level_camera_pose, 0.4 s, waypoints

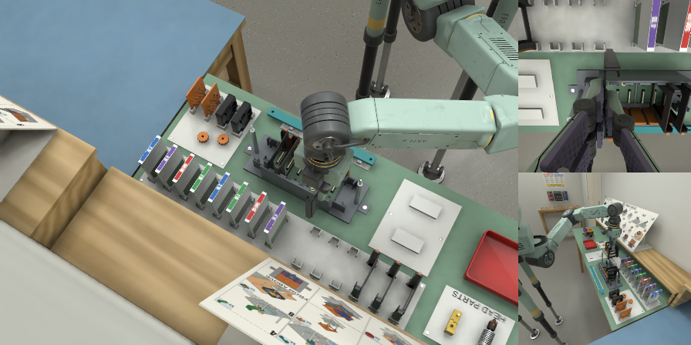R 31 978 384, 0 100 -1, -86 0 51, 1. Base. Camera 1146, -8 92 39, 100 9 0
R508744346500600499414500551001 B500500500

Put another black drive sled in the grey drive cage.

R499745368500600500414499551000
